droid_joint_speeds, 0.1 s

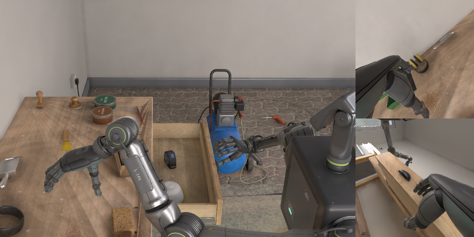R joints -27 62 49 10 99 30, 269 -732 688, 88 32 -34, 15 51 85, 84, tips 18 5 148, 25 106 149, 5 107 149, -15 107 145, -33 109 129. L joints 82 -5 72 -5 -104 18, 802 -40 1054, 17 4 -99, -98 10 -16, 114, tips 18 13 147, 25 -124 148, 5 -124 149, -15 -125 145, -33 -123 122. Torso joints 534. Camera 568 1076 1895, -5 -88 -48, -100 4 2

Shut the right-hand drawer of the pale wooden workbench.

[0.15, 0.00, 0.00, -0.06, -0.12, 0.06, 0.26, 0.000, 0.000, 0.000, 0.000, 0.000, 0.000, 0.000, 0.000, 0.000, 0.000, 0.000, 0.000, 0.000, 0.000, 0.000, 0.00, 0.00, -0.01, 0.00, 0.01, 0.00, 0.00, 0.000, 0.000, 0.000, 0.000, 0.000, 0.000, 0.000, 0.000, 0.000, 0.000, 0.000, 0.000, 0.000, 0.000, 0.000, 0.000]
